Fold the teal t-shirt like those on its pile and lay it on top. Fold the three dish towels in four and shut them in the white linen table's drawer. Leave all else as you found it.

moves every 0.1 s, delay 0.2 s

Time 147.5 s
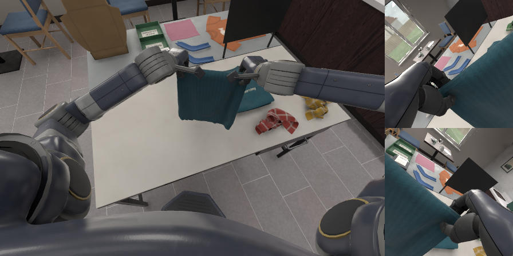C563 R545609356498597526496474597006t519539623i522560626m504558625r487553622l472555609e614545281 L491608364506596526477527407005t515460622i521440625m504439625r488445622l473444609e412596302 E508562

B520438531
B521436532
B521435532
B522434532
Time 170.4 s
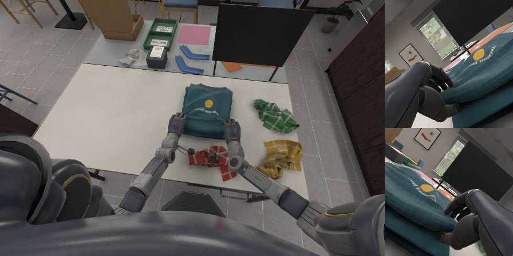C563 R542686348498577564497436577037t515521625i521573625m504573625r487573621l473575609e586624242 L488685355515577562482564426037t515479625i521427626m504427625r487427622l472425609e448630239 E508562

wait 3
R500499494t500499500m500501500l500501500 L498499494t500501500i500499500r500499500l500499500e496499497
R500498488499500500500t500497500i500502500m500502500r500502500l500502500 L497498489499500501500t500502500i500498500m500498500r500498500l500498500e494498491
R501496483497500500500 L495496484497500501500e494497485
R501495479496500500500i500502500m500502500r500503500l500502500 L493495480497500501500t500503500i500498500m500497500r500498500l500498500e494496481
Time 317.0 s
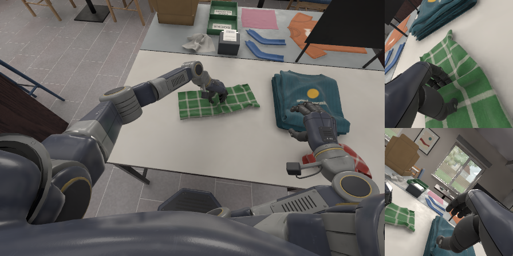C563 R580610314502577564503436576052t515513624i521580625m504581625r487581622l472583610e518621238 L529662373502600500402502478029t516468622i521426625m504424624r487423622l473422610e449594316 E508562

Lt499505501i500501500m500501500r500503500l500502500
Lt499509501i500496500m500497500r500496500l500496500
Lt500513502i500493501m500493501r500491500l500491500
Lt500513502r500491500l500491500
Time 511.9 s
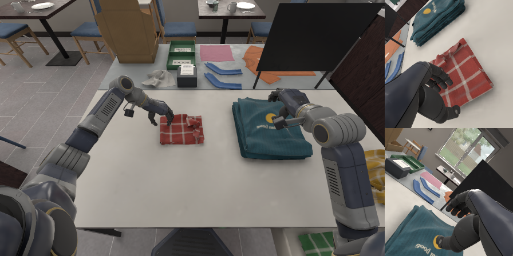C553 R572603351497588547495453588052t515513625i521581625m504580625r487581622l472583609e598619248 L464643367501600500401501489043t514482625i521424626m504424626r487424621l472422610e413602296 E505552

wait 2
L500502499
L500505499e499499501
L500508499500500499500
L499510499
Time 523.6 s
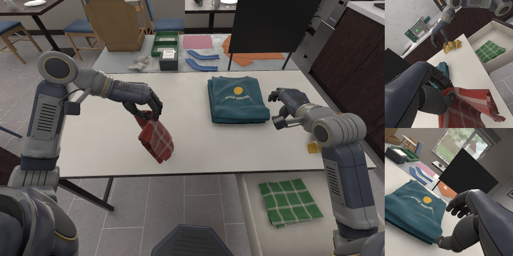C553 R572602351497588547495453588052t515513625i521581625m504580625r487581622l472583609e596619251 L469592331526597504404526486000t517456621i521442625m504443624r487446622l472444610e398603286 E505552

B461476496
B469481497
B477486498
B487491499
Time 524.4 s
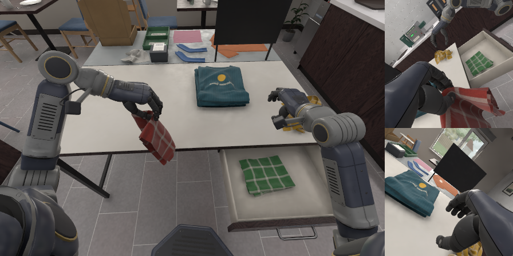C553 R572602352497588547495453588052t515513625i521581625m504580625r487581622l472583609e598619249 L469592331526597504404526486000t517456621i521442625m504443624r487446622l472444610e400602283 E505552

B497460495
B497451493
B496444492
B496439492
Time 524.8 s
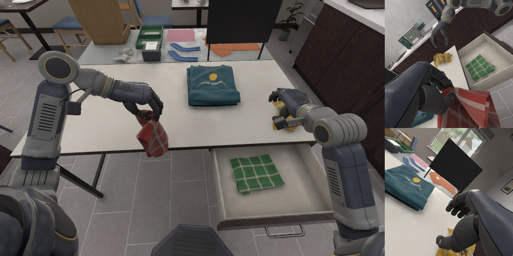C553 R573602351498588547495453588052t515513625i521581625m504580625r487581622l472583609e596619248 L469592330526597504404526486000t516456621i521442625m504443624r487446622l472444610e398602283 E505552

B496437492
B496437492
B495439492
B496443492
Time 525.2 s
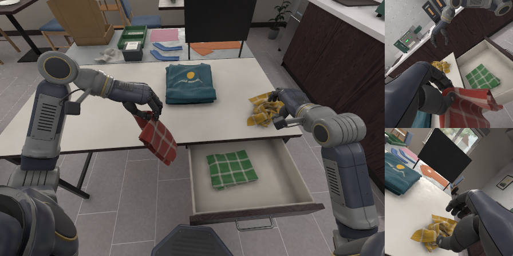C553 R572602351497588547495453588052t515513625i521581625m504580625r487581622l472583609e594619249 L469592330526597503404526486000t516456621i521442625m504443624r487446622l472444610e396602282 E505552

B496449492
B497456494
B498466496
B499477497
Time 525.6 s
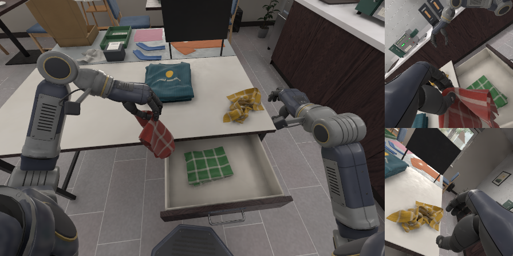C553 R572603351497588547495453588052t515513625i521581625m504580625r487581622l472583609e594619249 L468592330525597504404526486000t516456621i521442625m504443624r487446622l472444610e396603283 E505552

B499489498
hold
hold
hold
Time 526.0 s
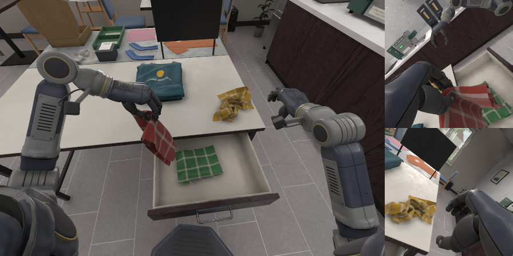C553 R571603352497588547495453588052t515513625i521581625m504580625r487581622l472583609e596619248 L468592331525597504404525486000t516456621i521442625m504443624r487446622l472444610e398603282 E505552

hold
hold
hold
hold
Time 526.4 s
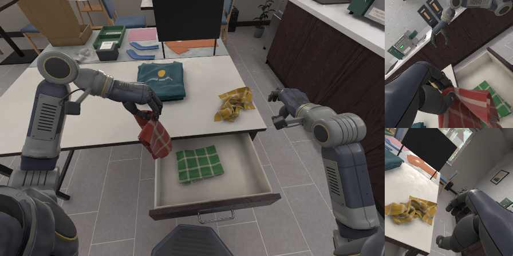C553 R572602351497588547495453588052t515513625i521581625m504580625r487581622l472583609e598619248 L469592331526597504404526486000t516456621i521442625m504443624r487446622l472444610e400603282 E505552

hold
hold
hold
hold
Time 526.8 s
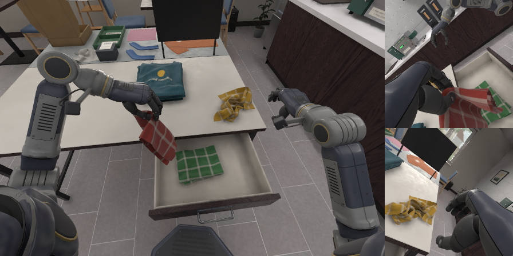C553 R572602351497588547495453588052t515513625i521581625m504580625r487581622l472583609e598619248 L469592330526597504404526486000t516456621i521442625m504443624r487446622l472444610e400603282 E505552

hold
hold
hold
hold
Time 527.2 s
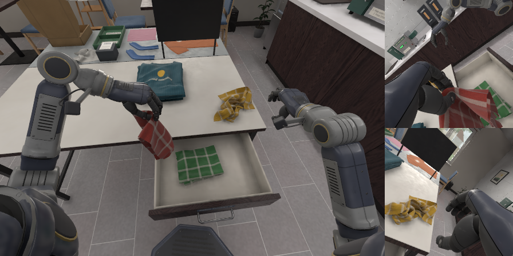C553 R572602351497588547495453588052t515513625i521581625m504580625r487581622l472583609e598619248 L469592331526597504404526486000t516456621i521442625m504443624r487446622l472444610e400603282 E505552

hold
hold
hold
hold
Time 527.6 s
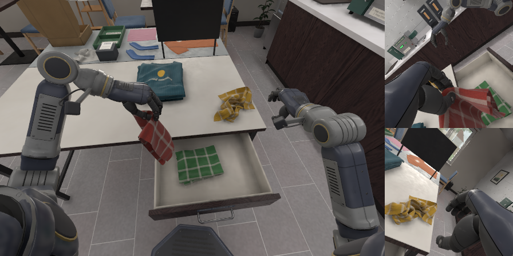C553 R572602351497588547495453588052t515513625i521581625m504580625r487581622l472583609e598619248 L469592331526597504404526486000t516456621i521442625m504443624r487446622l472444610e400603282 E505552

hold
hold
hold
hold
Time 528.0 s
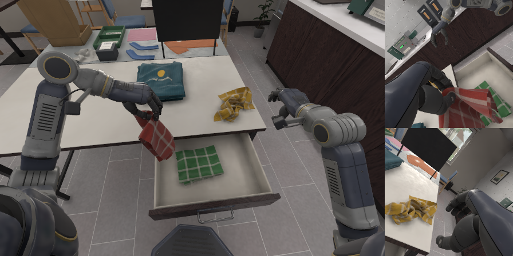C553 R572602351497588547495453588052t515513625i521581625m504580625r487581622l472583609e598619248 L469592331526597504404526486000t516456621i521442625m504443624r487446622l472444610e400603282 E505552

hold
hold
hold
hold
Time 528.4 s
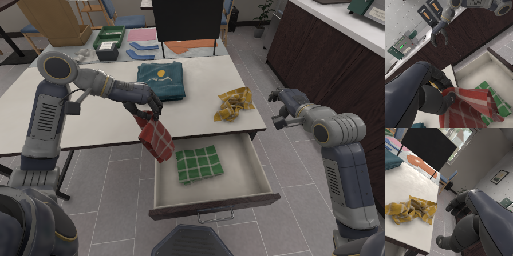C553 R572602351497588547495453588052t515513625i521581625m504580625r487581622l472583609e598619248 L469592330526597504404526486000t516456621i521442625m504443624r487446622l472444610e400603282 E505552

hold
hold
hold
hold
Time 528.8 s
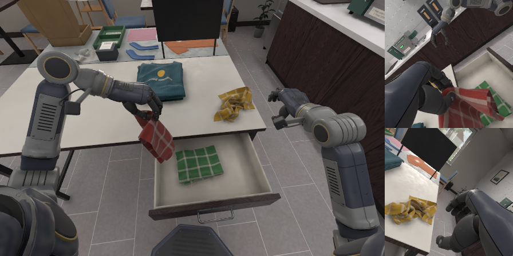C553 R572602351497588547495453588052t515513625i521581625m504580625r487581622l472583609e598619248 L469592331526597504404526486000t516456621i521442625m504443624r487446622l472444610e400603282 E505552

hold
hold
hold
hold
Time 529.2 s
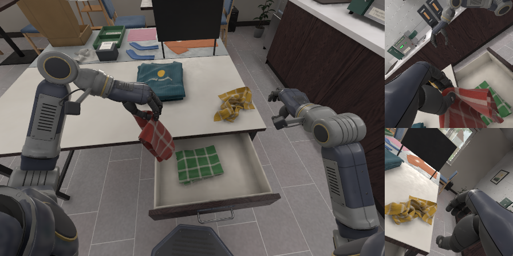C553 R572602351497588547495453588052t515513625i521581625m504580625r487581622l472583609e598619248 L469592331526597504404526486000t516456621i521442625m504443624r487446622l472444610e400603282 E505552

hold
hold
hold
hold
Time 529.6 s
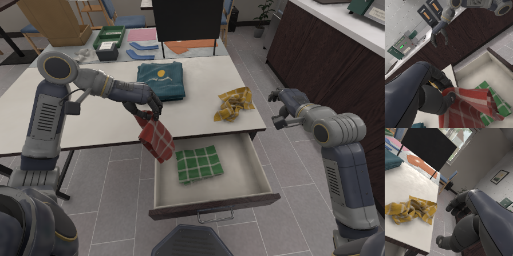C553 R572602351497588547495453588052t515513625i521581625m504580625r487581622l472583609e598619248 L469592331526597504404526486000t516456621i521442625m504443624r487446622l472444610e400603282 E505552

hold
hold
hold
hold
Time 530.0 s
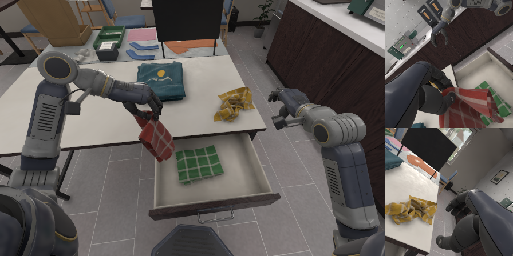C553 R572602351497588547495453588052t515513625i521581625m504580625r487581622l472583609e598619248 L469592331526597504404526486000t516456621i521442625m504443624r487446622l472444610e400603282 E505552

hold
L502505499500500501500
L504511500500500503500
L507518501500500504500
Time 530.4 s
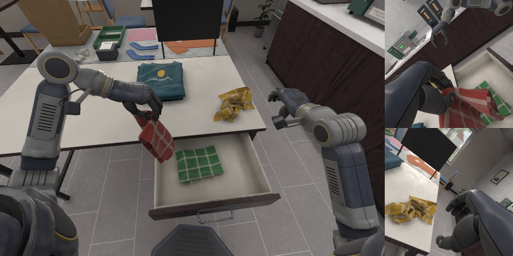C553 R572602351497588547495453588052t515513625i521581625m504580625r487581622l472583609e598619248 L469592331525597504404526486000t516456621i521442625m504443624r487446622l472444610e400603282 E505552

L508523501499500505500
L508525501499500506500
L508525501500500506500
L508525500500500505500
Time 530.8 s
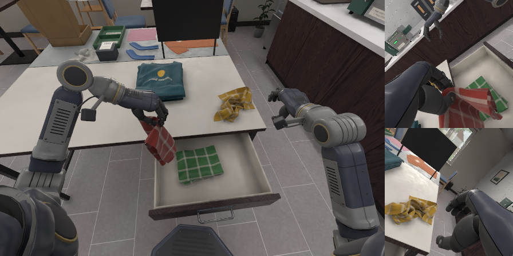C553 R572602351497588547495453588052t515513625i521581625m504580625r487581622l472583609e598619248 L471601331519598502403519486000t516456621i521442625m504443624r487446622l472444610e402605282 E505552

L508525500499500505500e503504499
L507525500499500506500
L507525501500500506500
L507525500500500506500
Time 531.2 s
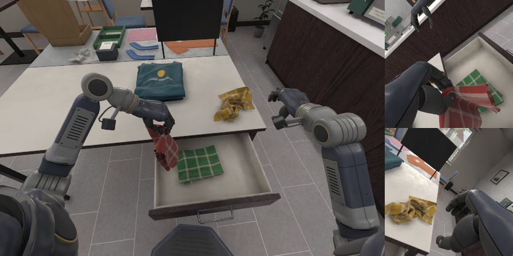C553 R572602351497588547495453588052t515513625i521581625m504580625r487581622l472583609e598619248 L475613332510599501402510486000t517457621i521442625m504443624r487446622l472444610e404608281 E505552

L506526499500500506500
L506526500500500506500
L506526500499500506500
L506526500499500506500
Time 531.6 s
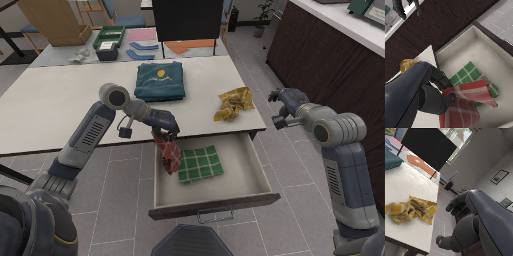C553 R572602351497588547495453588052t515513625i521581625m504580625r487581622l472583609e598619248 L477625332501600500401501486000t517457621i521442625m504443624r487446622l472444610e406610281 E505552

L506525500499500506500
L507525499499500506500e505501503
L508524500500500505500e505501503
L510523501500499505500e507502504
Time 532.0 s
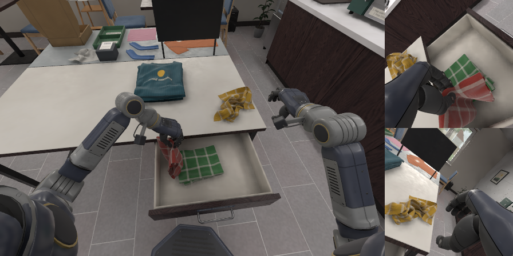C553 R572602351497588547495453588052t515513625i521581625m504580625r487581622l472583609e598619248 L480637333491600498401491486000t517457621i521442625m504443624r487446622l472444610e409612281 E505552

L513523501500499504500
L515523501500499504500
L516523502500500504500
L517522502500500504500
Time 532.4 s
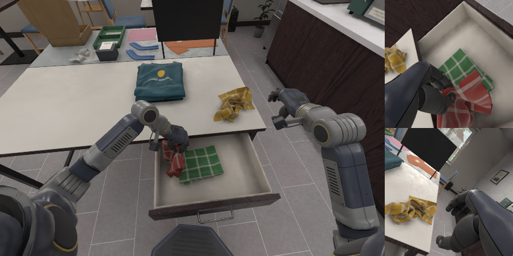C553 R572603351497588547495453588052t515513625i521581625m504580625r487581622l472583609e598619248 L484648333484599497402484485000t517457621i521442625m504443624r487446622l472444610e412613283 E505552

L518520502500499504500
L518519503500499504500
L518518503500500504500
L520517503500500503500
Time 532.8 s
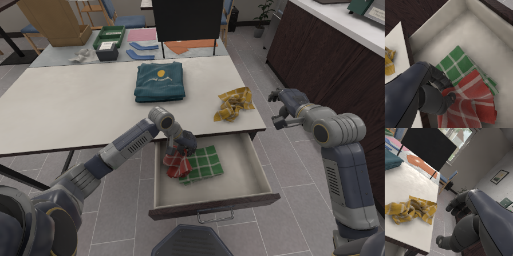C553 R572603351497588547495453588052t515513625i521581625m504580625r487581622l472583609e598619248 L492657335478597496404477484000t517457621i521442625m504443624r487446622l472444610e418614287 E505552

L521516503500500503500
L522514503500500503500
L522514503500500503500
L523514503500500503500e522493516
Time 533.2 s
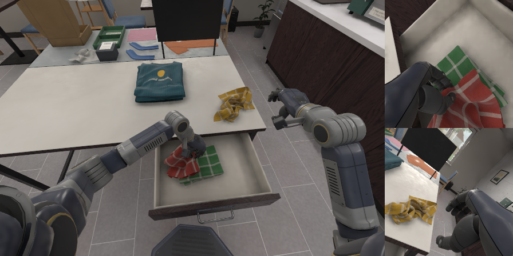C553 R572603351497588547495453588052t515513625i521581625m504580625r487581622l472583609e598619248 L501665336472596495405472485000t516457621i521442625m504443624r487446622l472444610e426613293 E505552

L524513503500500503500
L523512503500500503500
L523512503499500504500
L523512503499500504500
